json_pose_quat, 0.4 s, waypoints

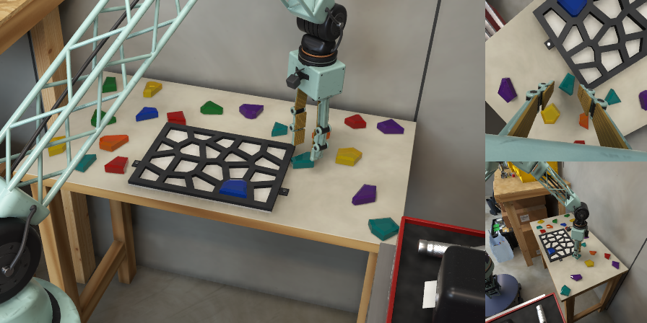R 827 -370 916, -2 1 -100, 67 74 -1, 66. Camera -609 -572 1935, 77 20 -60, 27 -96 2
{"arm": {"position": [0.827, -0.370, 0.916], "rotation": [0.012, -0.362, -0.932, -0.001], "gripper": 0.066}}

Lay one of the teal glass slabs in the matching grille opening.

{"arm": {"position": [0.835, -0.376, 0.908], "rotation": [-0.001, -0.347, -0.938, 0.002]}}
